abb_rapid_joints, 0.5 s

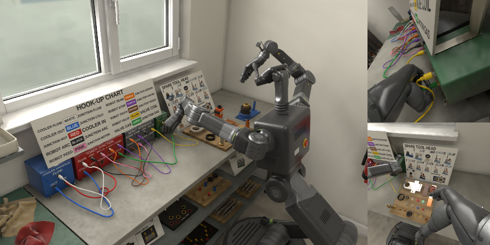R joints 144 72 -88 101 -58 95 -121, 396 -282 331, -27 55 -79, 94 -3 -34, 96, tips 15 -12 123, 21 106 124, 4 106 125, -13 107 122, -28 104 102. L joints 109 3 -116 51 -103 95 -35, 684 138 28, 29 2 -96, 5 -100 0, 0, tips 17 -38 107, 19 -54 109, 7 -45 63, -10 -43 56, -22 -42 51. Torso joints 168. Base. Camera -439 1334 974, 56 -68 -47, -76 -65 2
T_ROB_R: MoveAbsJ [143.8,71.5,-88.2,101.0,-58.0,95.4,-121.0], vmax, fine, tool0;
T_ROB_R: g_MoveTo 96.0;
T_ROB_R: Set_thumb [15.0,-12.1,123.1];
T_ROB_R: Set_index [21.1,105.7,124.2];
T_ROB_R: Set_middle [4.0,106.3,125.3];
T_ROB_R: Set_ring [-12.5,106.7,121.6];
T_ROB_R: Set_little [-28.1,104.4,102.2];
T_ROB_L: MoveAbsJ [108.9,2.8,-115.6,50.6,-103.0,94.9,-35.3], vmax, fine, tool0;
T_ROB_L: g_MoveTo 0.0;
T_ROB_L: Set_thumb [17.1,-38.5,106.9];
T_ROB_L: Set_index [18.6,-54.0,109.4];
T_ROB_L: Set_middle [6.6,-45.1,62.5];
T_ROB_L: Set_ring [-10.0,-43.0,55.5];
T_ROB_L: Set_little [-22.4,-41.9,50.7];
Set_torso [167.9];
Set_base [0.0,0.0,0.0];

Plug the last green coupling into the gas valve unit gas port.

T_ROB_R: Set_thumb [14.9,-12.0,123.1];
T_ROB_L: MoveAbsJ [108.8,2.3,-115.6,49.6,-103.0,94.9,-35.8], vmax, fine, tool0;
T_ROB_L: g_MoveTo 12.8;
T_ROB_L: Set_thumb [17.8,-26.1,107.7];
T_ROB_L: Set_index [17.6,-67.4,107.3];
T_ROB_L: Set_middle [6.5,-43.9,71.2];
T_ROB_L: Set_ring [-9.9,-40.8,64.9];
T_ROB_L: Set_little [-20.8,-39.3,58.2];
Set_base [-0.3,0.0,0.0];
